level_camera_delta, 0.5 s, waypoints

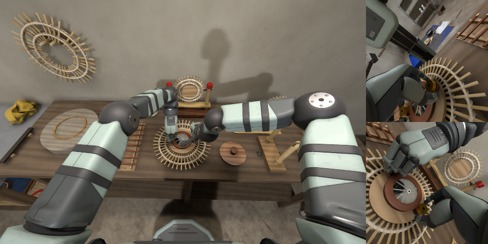R 52 569 374, 0 100 1, -20 -1 98, 20, tips 13 16 104, 13 62 105, 5 37 62, -8 34 55. L -61 574 378, 0 100 -2, -7 2 100, 20, tips 13 -17 104, 12 -62 105, 6 -36 62, -8 -34 55. Base. Head 0 50. Camera 649, 0 77 63, 100 0 0

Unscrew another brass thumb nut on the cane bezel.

R499501500t500500500i500500500m500500500r500500500 L500500496500500500499t500499500i500500500m500500500r500500499 B500500500
